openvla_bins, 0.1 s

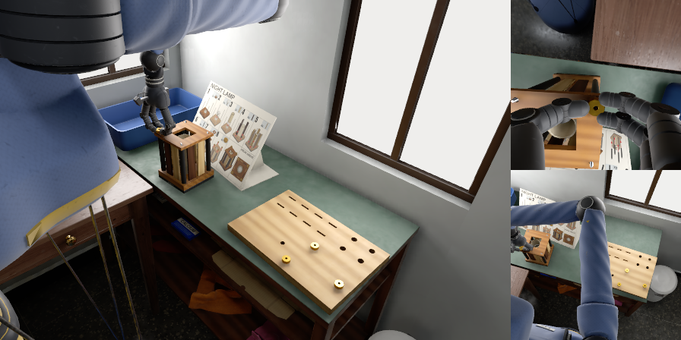R -341 -137 1331, -6 82 56, -75 -41 52, 11, tips 0 -21 158, 15 13 160, -15 13 160. Camera 1611, 5 -83 -56

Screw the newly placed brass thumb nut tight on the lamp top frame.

128 127 128 128 123 125 0 128 122 131 128 132 130 128 132 130
